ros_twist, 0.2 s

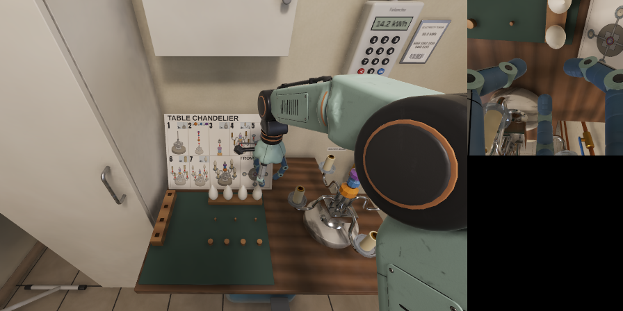R 498 106 164, -1 0 -100, 89 -45 -1, 46, tips 0 -31 147, 27 15 146, -27 15 147. Base. Head 0 41. Camera 60 210 636, 75 0 -66, 0 -100 0

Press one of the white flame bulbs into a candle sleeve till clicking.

twist: {linear: {x: 0.054, y: 0.057, z: -0.110}, angular: {x: 0.02, y: -0.01, z: -0.19}}
gripper: {position: 0.046}
thumb: {thumb_x: 0.000, thumb_y: 0.000, thumb_z: 0.000}
index: {index_x: 0.000, index_y: 0.000, index_z: 0.000}
middle: {middle_x: 0.000, middle_y: 0.000, middle_z: 0.000}
cmd_vel: {linear: {x: 0.000, y: 0.000}, angular: {z: 0.00}}
head: {pan: 0.00, tilt: 0.00}
